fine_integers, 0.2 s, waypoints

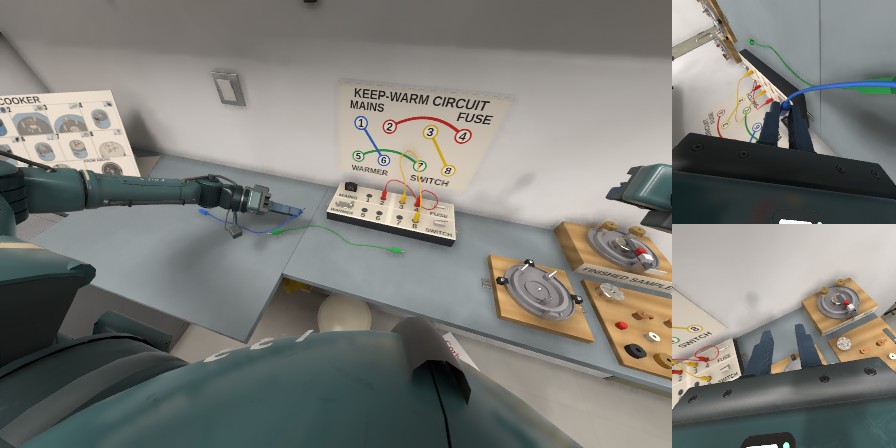R 513 -343 1175, 78 -21 -59, -26 -97 -1, 30. L 490 271 983, 39 -81 -43, 44 57 -69, 13. Base. Head 18 47. Camera 105 25 1409, 65 21 -73, 31 -95 0
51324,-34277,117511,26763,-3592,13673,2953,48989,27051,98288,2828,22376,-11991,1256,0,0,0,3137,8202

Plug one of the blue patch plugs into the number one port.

51328,-34280,117503,26780,-3613,13628,2953,50977,20737,100748,-6982,22580,-15421,41,-30,34,1,3114,8183
